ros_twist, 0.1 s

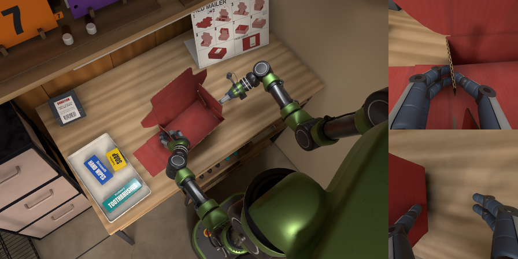R 563 -183 876, 29 30 -91, 14 -95 -27, 96, tips 0 -69 143, 12 44 147, -12 45 147. L 576 122 852, 80 -5 -59, -2 -100 5, 0, tips 0 5 143, 12 -12 147, -12 -7 146. Base. Camera 122 431 2094, 30 -31 -90, -59 -80 8

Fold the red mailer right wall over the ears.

right_twist: {linear: {x: 0.003, y: -0.126, z: 0.027}, angular: {x: 0.06, y: -0.16, z: 0.01}}
right_gripper: {position: 0.095}
right_thumb: {thumb_x: 0.000, thumb_y: 0.044, thumb_z: 0.009}
right_index: {index_x: 0.000, index_y: 0.000, index_z: 0.000}
right_middle: {middle_x: 0.000, middle_y: 0.000, middle_z: 0.000}
left_twist: {linear: {x: 0.000, y: 0.000, z: 0.000}, angular: {x: 0.00, y: 0.00, z: 0.00}}
left_gripper: {position: 0.000}
left_thumb: {thumb_x: 0.000, thumb_y: 0.000, thumb_z: 0.000}
left_index: {index_x: 0.000, index_y: 0.000, index_z: 0.000}
left_middle: {middle_x: 0.000, middle_y: 0.000, middle_z: 0.000}
cmd_vel: {linear: {x: 0.000, y: 0.000}, angular: {z: 0.00}}
